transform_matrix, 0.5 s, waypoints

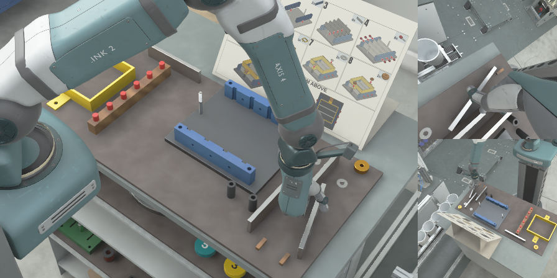R 454 -293 76, 60 12 -79, -77 -18 -61, 0, tips 60 52 111, 20 38 112, 6 40 64. Base. Camera -243 -622 1079, 52 42 -74, 63 -78 0
matrix: 0.221 -0.771 0.597 0.454 -0.975 -0.183 0.124 -0.293 0.013 -0.610 -0.792 0.076; gripper: 0.000; thumb: 0.060 0.052 0.111; index: 0.020 0.038 0.112; middle: 0.006 0.040 0.064
base: 0.000 0.000 0.000

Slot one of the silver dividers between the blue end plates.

matrix: 0.118 -0.793 0.597 0.448 -0.993 -0.093 0.073 -0.299 -0.003 -0.602 -0.799 0.074; index: 0.020 0.039 0.112
